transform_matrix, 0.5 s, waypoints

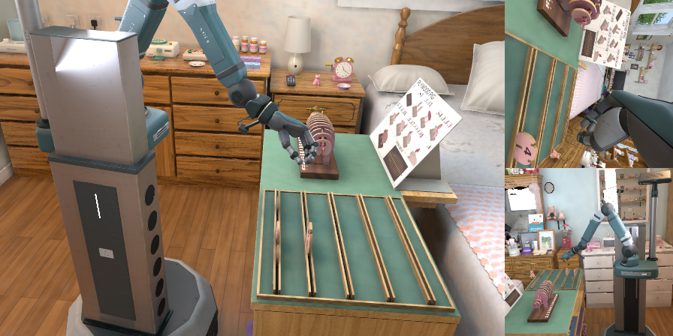R -44 -555 214, -62 -47 -63, 62 -79 -2, 9, tips 15 35 124, 21 59 126, 5 58 125. Base. Camera -993 -629 706, 85 19 -49, 23 -97 3
matrix: 0.487 0.616 -0.619 -0.044 0.396 -0.788 -0.472 -0.555 -0.778 -0.015 -0.628 0.214; gripper: 0.009; thumb: 0.015 0.035 0.124; index: 0.021 0.059 0.126; middle: 0.005 0.058 0.125
base: 0.000 0.000 0.000

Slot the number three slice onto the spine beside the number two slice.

matrix: 0.494 0.613 -0.617 -0.045 0.393 -0.790 -0.470 -0.554 -0.776 -0.010 -0.631 0.214; thumb: 0.015 0.036 0.124
base: 0.100 -0.013 -0.279
